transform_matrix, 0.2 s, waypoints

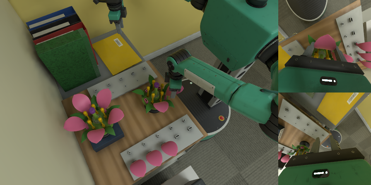R 518 -341 1087, -8 4 -100, -63 -77 2, 34. L 448 50 985, -3 3 -100, 58 81 0, 68. Base. Camera 799 349 1716, -24 -43 -87, -87 50 -1
right matrix: 0.770 -0.633 -0.078 0.518 -0.632 -0.774 0.043 -0.341 -0.088 0.016 -0.996 1.087; gripper: 0.034
left matrix: -0.811 0.584 -0.032 0.448 0.584 0.812 0.025 0.050 0.041 0.001 -0.999 0.985; gripper: 0.068
base: 0.000 0.000 0.000

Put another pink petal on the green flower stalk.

right matrix: 0.770 -0.634 -0.073 0.517 -0.633 -0.773 0.044 -0.340 -0.085 0.012 -0.996 1.087
left matrix: -0.811 0.585 -0.026 0.448 0.585 0.811 0.016 0.050 0.031 -0.002 -1.000 0.979; gripper: 0.058
base: 0.001 0.000 -0.001
